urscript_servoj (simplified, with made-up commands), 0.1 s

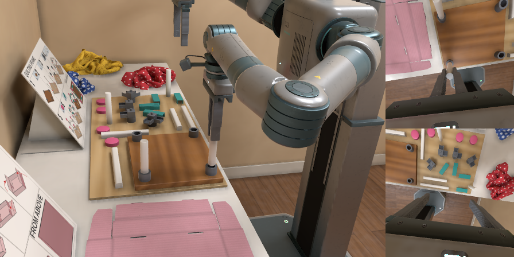R joints 119 61 -95 129 -66 97 -111, 429 -298 296, 0 0 -100, 0 -100 0, 128. L joints 85 47 -78 136 93 -98 87, 430 198 154, 0 0 -100, -3 -100 0, 20. Torso joints 692. Base. Camera 714 1100 640, -21 -87 -45, -97 22 4
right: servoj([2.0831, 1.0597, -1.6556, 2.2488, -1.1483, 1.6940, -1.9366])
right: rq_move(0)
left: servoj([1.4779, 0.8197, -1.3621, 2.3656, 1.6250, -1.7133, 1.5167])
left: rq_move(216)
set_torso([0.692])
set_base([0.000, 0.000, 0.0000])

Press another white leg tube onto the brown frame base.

left: servoj([1.4639, 0.8201, -1.3697, 2.3662, 1.6045, -1.7071, 1.5147])
left: rq_move(255)
